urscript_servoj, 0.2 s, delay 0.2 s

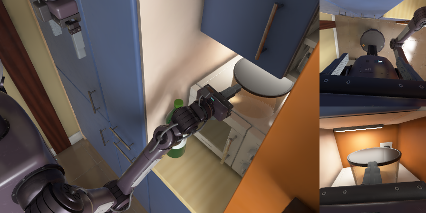R joints 27 -7 4 112 7 -46 -14, 685 -259 425, 99 -10 3, -10 -99 0, 0. L joints 169 16 -124 79 45 115 -82, 307 23 635, 0 0 -100, 0 -100 0, 110. Torso joints 832. Camera 117 -536 1040, 42 48 -77, 75 -66 0
servoj([0.4716, -0.1278, 0.0722, 1.9560, 0.1303, -0.7964, -0.2448]) # right
rq_move(255) # right
servoj([2.9547, 0.2737, -2.1656, 1.3735, 0.7930, 2.0113, -1.4297]) # left
rq_move(0) # left
set_torso([0.832])

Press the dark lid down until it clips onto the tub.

servoj([0.4924, -0.1251, 0.0862, 1.9041, 0.1115, -0.7663, -0.2321]) # right
servoj([2.9576, 0.2748, -2.1664, 1.3776, 0.7946, 2.0091, -1.4278]) # left
